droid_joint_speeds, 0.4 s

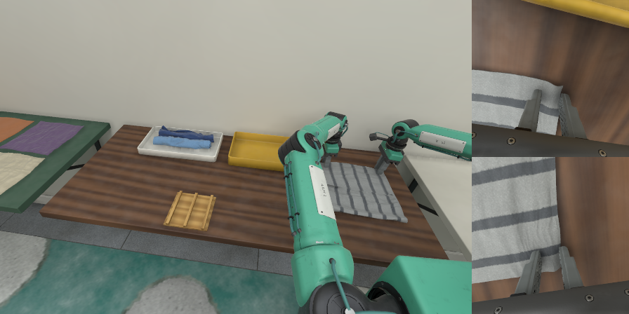R joints 103 19 -118 58 -63 73 -53, 767 -163 14, 2 8 -100, 100 -8 1, 24. L joints 100 5 -119 45 -58 75 -58, 784 64 14, 1 -9 -100, 100 -1 1, 24. Torso joints 471. Base. Camera -92 421 698, 78 4 -62, 8 -100 4

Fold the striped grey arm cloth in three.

[0.01, 0.02, -0.01, 0.05, -0.01, -0.01, 0.03, 0.85, 0.02, 0.03, 0.00, 0.09, -0.01, -0.03, 0.04, 0.85, 0.000, 0.000, 0.000, 0.000]
